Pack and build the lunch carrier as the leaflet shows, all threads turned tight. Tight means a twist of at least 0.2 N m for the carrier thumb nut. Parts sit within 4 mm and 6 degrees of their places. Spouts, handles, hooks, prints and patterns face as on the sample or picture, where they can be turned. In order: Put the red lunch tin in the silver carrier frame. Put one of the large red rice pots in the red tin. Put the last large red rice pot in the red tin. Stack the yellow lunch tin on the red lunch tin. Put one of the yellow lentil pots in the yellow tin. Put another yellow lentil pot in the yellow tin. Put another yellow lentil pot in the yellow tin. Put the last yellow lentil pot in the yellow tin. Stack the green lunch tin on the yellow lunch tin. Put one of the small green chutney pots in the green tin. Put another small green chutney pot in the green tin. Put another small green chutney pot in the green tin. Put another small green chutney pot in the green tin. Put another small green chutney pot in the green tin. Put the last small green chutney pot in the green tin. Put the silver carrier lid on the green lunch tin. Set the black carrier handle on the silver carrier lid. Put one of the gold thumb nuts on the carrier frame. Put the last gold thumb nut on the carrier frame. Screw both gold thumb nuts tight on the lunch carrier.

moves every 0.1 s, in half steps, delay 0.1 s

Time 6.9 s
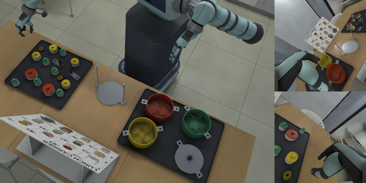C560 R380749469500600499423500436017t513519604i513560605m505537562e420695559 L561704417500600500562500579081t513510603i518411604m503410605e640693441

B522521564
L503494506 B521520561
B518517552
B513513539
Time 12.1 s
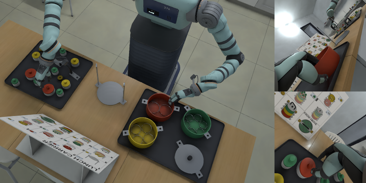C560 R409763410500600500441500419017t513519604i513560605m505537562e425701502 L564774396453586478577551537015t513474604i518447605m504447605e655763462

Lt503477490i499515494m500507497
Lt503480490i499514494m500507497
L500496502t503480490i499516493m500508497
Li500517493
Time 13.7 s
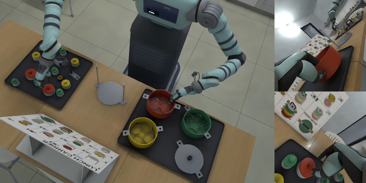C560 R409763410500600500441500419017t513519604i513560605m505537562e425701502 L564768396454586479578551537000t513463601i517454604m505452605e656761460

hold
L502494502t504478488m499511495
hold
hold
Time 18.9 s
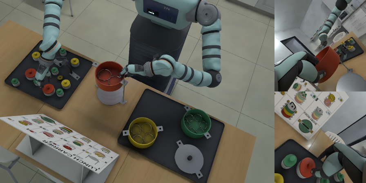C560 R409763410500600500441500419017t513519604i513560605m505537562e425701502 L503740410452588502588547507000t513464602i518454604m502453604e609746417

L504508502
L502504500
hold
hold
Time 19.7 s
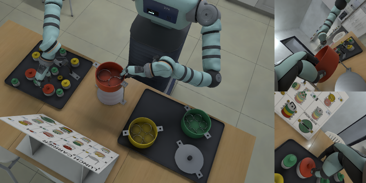C560 R409763410500600500441500419017t513519604i513560605m505537562e425701502 L503742410452588502588548507000t513464602i518454604m502453604e610747417

L502478502
L502478502
L502482502
L502488500
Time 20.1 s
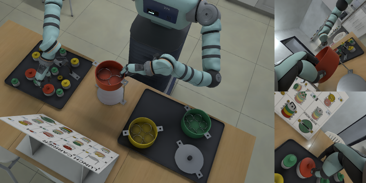C560 R409763410500600500441500419017t513519604i513560605m505537562e425701502 L503738410452588502588547507000t513464602i518454604m502453604e609745416

hold
L504496502
hold
hold
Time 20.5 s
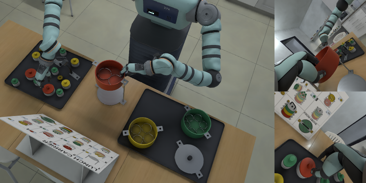C560 R409763410500600500441500419017t513519604i513560605m505537562e425701502 L503738410452588502588547507000t513464602i518454604m502453604e609745416

L502498502498502500500
L502500502498504500500
L504500502496504500500
L504502502496504500500
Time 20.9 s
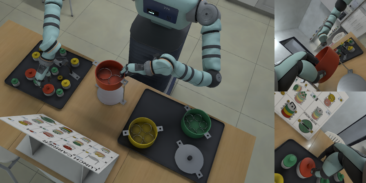C560 R409763410500600500441500419017t513519604i513560605m505537562e425701502 L503738410453588502588547505000t513464602i518454604m502453604e609745416

L504508502498504500500
L502512502
L502510502
L502508502
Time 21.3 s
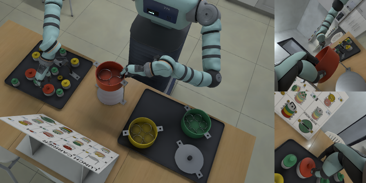C560 R409763410500600500441500419017t513519604i513560605m505537562e425701502 L503741410454589502589546503000t513464602i518454604m502453604e609745416

L502504502
hold
hold
hold
L504506500
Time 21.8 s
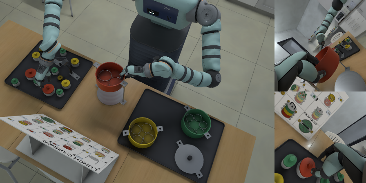C560 R409763410500600500441500419017t513519604i513560605m505537562e425701502 L503742410454589502589546503000t513464602i518454604m502453604e609747417

L504520500
L502536500
L502548500t501478489m502511493
L502556502
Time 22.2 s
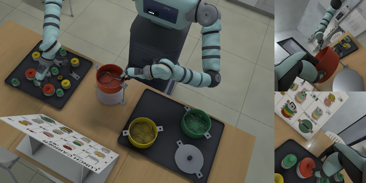C560 R409763410500600500441500419017t513519604i513560605m505537562e425701502 L503748410454589502589546503000t513464602i518454604m502453604e610749419

L502558502
L502560502e501536530
L504560502m499510494e501536530
L504554502
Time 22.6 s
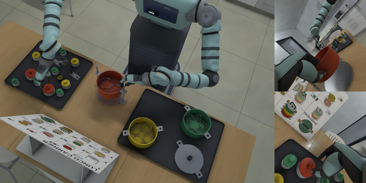C560 R409763410500600500441500419017t513519604i513560605m505537562e425701502 L503761410454589502589546503000t513464602i518454604m505453604e611757425

L502548502
L502532502
L502518502500500500500t501483492i499514493m502509495
L502506500t500494498i499505498m501503499
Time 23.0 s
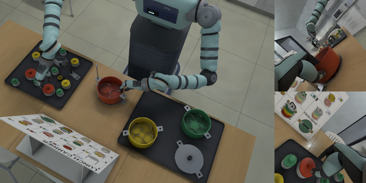C560 R409763410500600500441500419017t513519604i513560605m505537562e425701502 L503773410454589502589546503000t513464602i518454604m502453604e612762429

Lt500501500i499499500m500499500
Lt499501500i498499500m499499500
Lt500502500i499499500m499499500
Lt500502500i500498500m500498499
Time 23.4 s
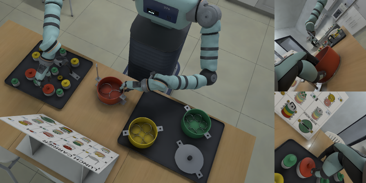C560 R409763410500600500441500419017t513519604i513560605m505537562e425701502 L504774410454589502589546503002t513466602i518452604m502451605e612762429

L502498502t500506501i500495500m500495500
Lt500509501i500493500m500494500
Lt500508502i500495501m501496501
R502498502 L502492500
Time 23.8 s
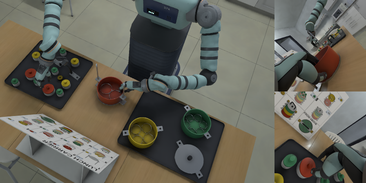C560 R409763410500600500441500419017t513519604i513560605m505537562e425701502 L504774410454589502589546503011t513471603i518448604m502447604e612762430

R504504500500498500500 L502480500
R504514500t500505500i500496500 L502460502t500501500
R504526500502498502500t500504500i500497500 L502436502
R504530500t500501500i500499500 L502412502
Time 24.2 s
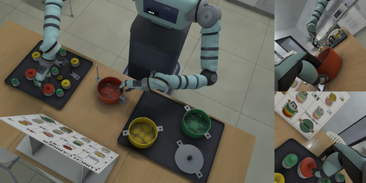C560 R409765410500600500442500419016t513519604i513559605m505537562e425702502 L504770410454589502589546503018t513476604i518445605m503445605e612761428

R504522500t500504500i500495500 L502398500
R504512502t500504500 L504392496e486448460
Ri500495500 L511390489e490442463
Rt500504500i501495500 L518400484500498500500
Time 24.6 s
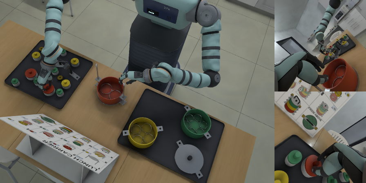C560 R410770410500600501442500418009t513524604i513555605m505537562e426705501 L504749409454589502589546503019t513476604i518445605m503445605e610750420

Rt500504500i501495500 L525422476500494500500
Rt500504500i501494500 L527446473500488502500t500504500i500496500m500496500
Rt500501500i500498500 L525460473498476502500
R502492502t500505498i500494498m500500499 L525470475498466502500
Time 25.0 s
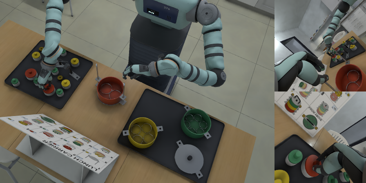C560 R410770410500600501442500418004t513527605i513551606m505537562e426705501 L508732404454589500588546507020t513477604i518444605m503444605e613739414

R502482502t501510497i501490496m500500497 L525478475498464502500
R504462502t501513495i502488495 L527482471498464502500
R510438501t501512496m500500497 L532484467498462502500e510502503
R524422501t501513496i502488496m500500497 L536488464496462502500
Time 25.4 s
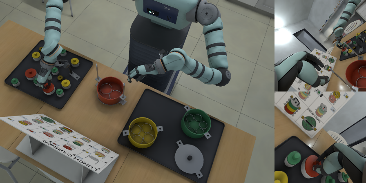C560 R410767410500600500442500419003t513527604i513549605m505537560e426703501 L514727398455588486583547529026t513480604i518441605m503441605e617736414

R550422499500498500500 L536492462496464502500
R575436498500494500500m500500497 L536496462498464502500
R593458496500490500500 L534502463498462500500
R603476495500488500500 L530506467498462500500
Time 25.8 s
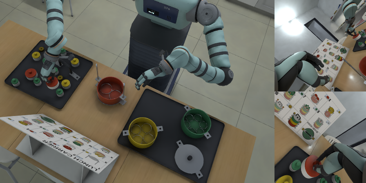C560 R420752409499600500444500417002t513528604i513549605m505537557e426695503 L521726388459587472571549550026t513480604i518441605m503441605e620737414

R607484495500490498500m500500498 L525508471496464502500
R607486497500490498500 L523510474496464502500
R607484497500490500500 L521514476498462500500
R607484495500490500500m500500498 L520520478498466500500
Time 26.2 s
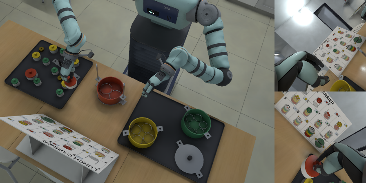C560 R443748408499600500451499413003t513528604i513549606m505537555e428692499 L527728381468586461554551567026t513480604i518441605m503441605e619740415

R607486495500490498500 L523530476498480500500
R607486495502490498500 L525548475498492500500
R607484495502490500500 L525572475
R605488497500490500500 L520588478
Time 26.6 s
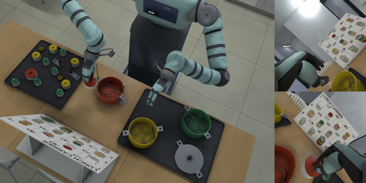C560 R466746407500600500457500410003t513528604i513549606m506537553e434689489 L532736375475586455542552575026t513480604i518441605m503441605e620744418

R601500497500490500500 L511590489
R587516497500490500500 L504576498e514528522
R561538498 L502552502e507516513
R534550502 L500528502e501510508
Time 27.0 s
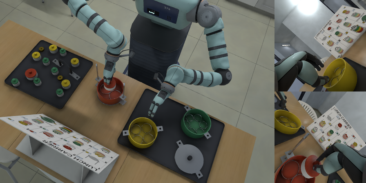C560 R488746406499600500464500407002t513528604i513549606m506537553e443688479 L535755371475586455542552575026t513480604i518441605m503441605e626752424

R516540504 Le498504504
R506524503
R500510502 L500496504
hold
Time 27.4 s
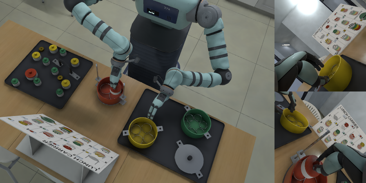C560 R493755405499600500465500406002t513528604i513549606m506537553e446693475 L535759371475586455542552575026t513480604i518441605m503441605e627753426

hold
R498504502494500497500
R496516502490500499500
R498530504492500499500
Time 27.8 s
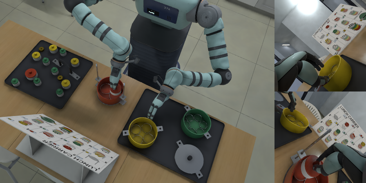C560 R493757405500600499465499406002t513528604i513549606m506537553e445694475 L535759371475586455542552575026t513480604i518441605m503441605e627753426

R500542504
R500536502
R500526502
R500518502
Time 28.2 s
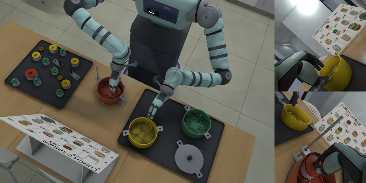C560 R492765405500600495465496407002t513528604i513549606m506537553e444699475 L535759371475586455542552575026t513480604i518441605m503441605e627753426

R500514502t501509498i502491497
R500506502t500503499i500497499
R500502502t500499500i500501500
Rt500499500i499501500
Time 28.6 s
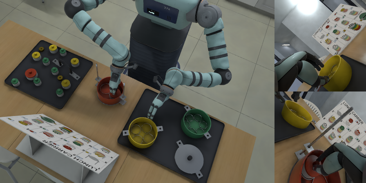C560 R492769405500600495465496407003t513528605i514549606m506537553e445702474 L535759371475586455542552575026t513480604i518441605m503441605e627753426

R502494504t500498500i500502500
R502484504t500498500i500502500
R500470502t500497500i500503500
R500444502t500498500i499503500m500500502
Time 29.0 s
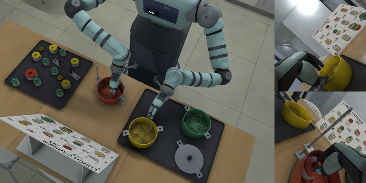C560 R492768405500600495465496407006t512525605i513552606m506537553e445701474 L535759371475586455542552575026t513480604i518441605m503441605e627753426

R498420502t500499500m500500503
R492402503i500501500
R483396506m500499506
R462402512
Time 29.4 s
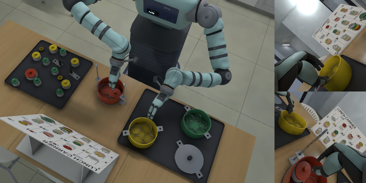C560 R491752405500600495465496407010t512524605i512555606m506537556e444691477 L535759371475586455542552575026t513480604i518441605m503441605e627753426

R442414518t500499500i500502500m500500504
R421434522502508500500t501495500i500505500m500500502 L500496502
R407458524502516500500m500500502
R399478527502516500500t500496500
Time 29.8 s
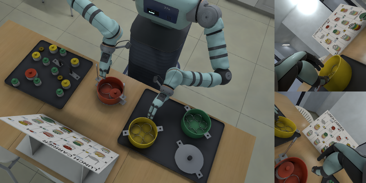C560 R479734409500600496463496407011t512523605i513557606m506536561e438682488 L535759371475585455542552575026t513480604i518441605m503441605e627753426

R397492527502514500500
R396500529502512500500
R396504529502512500500
R397502527502512500500 L500496502500498500500
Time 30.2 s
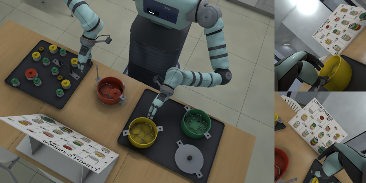C560 R457732414500600497453497412016t513519605i513560606m506536562e430682502 L535759371475586455542552575026t513480604i518441605m503441605e627753426

R397502527502512502500
R397502527500512502500 L502496502500500500500
R399504527500512500500
R399502527502512500500
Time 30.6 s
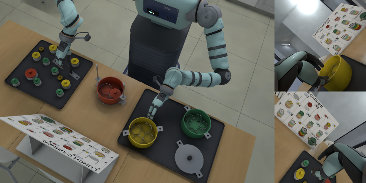C560 R433733420500600498445498417016t513519605i513560606m506536562e425684513 L535759372475586455541552575026t513480604i518441605m503441605e626753426

R397502527502512500500
R397504527500512502500
R399508527500514502500
R403520526502516500500
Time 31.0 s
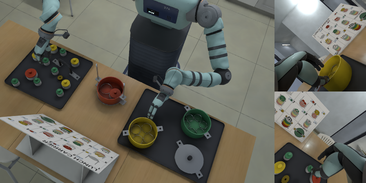C560 R410735426500600499438499422016t513519605i513560606m506536562e423687520 L535759372475586455541552575026t513480604i518441605m503441605e626753426

R409536524502516500500 L502498500
R423558520
R440576518500504502500
R462582512
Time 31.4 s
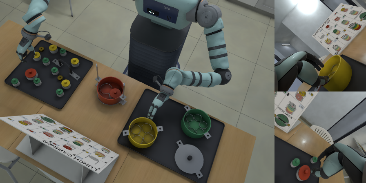C560 R390743431501600500430501428016t513519605i513560606m506536562e422691520 L535759371475586455541552575026t513480604i518441605m503441605e626753426

R481576506
R494556503
R500534502
R502512502
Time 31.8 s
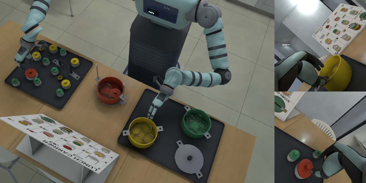C560 R383760432501600500430500429016t513519605i513560606m506536562e421698519 L535759371475586455541552575026t513480604i518441605m503441605e626753426

hold
R504496500
hold
hold
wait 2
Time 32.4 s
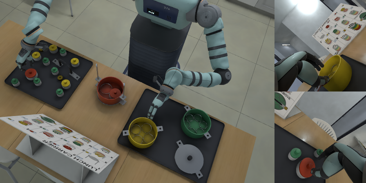C560 R383762432500600500430500429016t513519605i513560606m506536562e421699518 L535759371475586455541552575026t513480604i518441605m503441605e626753426

R504494500
hold
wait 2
R504504500
R504512500t500504500i500495500
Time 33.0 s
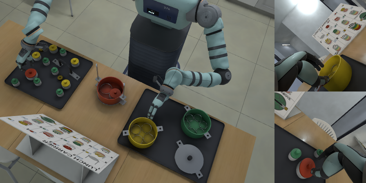C560 R384762432500600500430500429016t513519605i513560606m506536562e421699518 L535759371475586455541552575026t513480604i518441605m503441605e626753426

R502522500500498500500t500505499i500495499
R502530500t501509499i501491498m500500498
R504526500t500504500i500495500m500501500
R504516502t500503500i500496500
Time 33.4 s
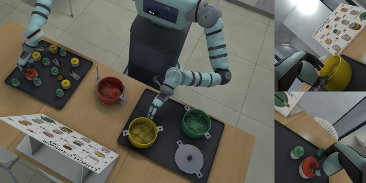C560 R384768432500600500430500428009t513523604i513555605m506536562e421701517 L535759371475586455541552575026t513480604i518441605m503441605e626753426

R502506502t500502501i500498501 L502496502
Rt500503500i501495500
Rt500504500
Rt500502499i500497499
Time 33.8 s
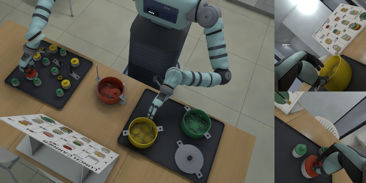C560 R384770432500600500430500428005t513526605i513551606m506537562e421702517 L535759372475586455541552575026t513480604i518441605m503441605e626753426

Rt500507498i500494497m500500499
Rt501511497i501490496m500500497
R504484502t501513496i502488496
R504468502m500500497
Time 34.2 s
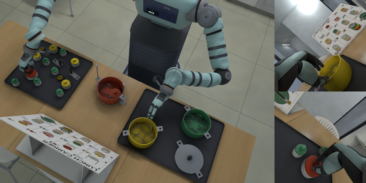C560 R384770432500600500430500428003t513527604i513549605m506537561e421702517 L535759372475586455541552575026t513480604i518441605m503441605e626753426

R508444501m500500497
R514424500
R526408497m500500497
R541402494
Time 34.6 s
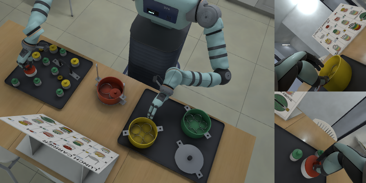C560 R385760431500600500430500428003t513528604i513549605m506537557e421698519 L535759372475586455541552575026t513480604i518441605m503441605e626753426

R557408492502498500500
R570418489502496500500m500500498
R582430487500492500500e509468495
R590440486500490500500
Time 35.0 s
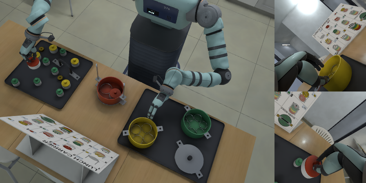C560 R396741430500600500431500427003t513528604i513549605m506537555e422690521 L535759372475586455541552575026t513480604i518441605m503441605e626753426

R594448486500490500500m500501498
R598454484500492498500
R600458483500492498500
R600458483500492500500
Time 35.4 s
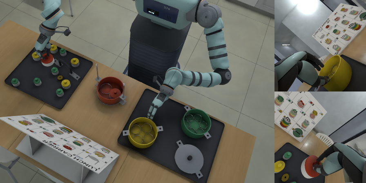C560 R417729426499600500437499423003t513528604i513549605m506538553e424684520 L535759372475586455541552575026t513480604i518441605m503441605e626753426

R598458484500492500500
R598458484500492498500
R598456484500492498500
R598458484500492500500
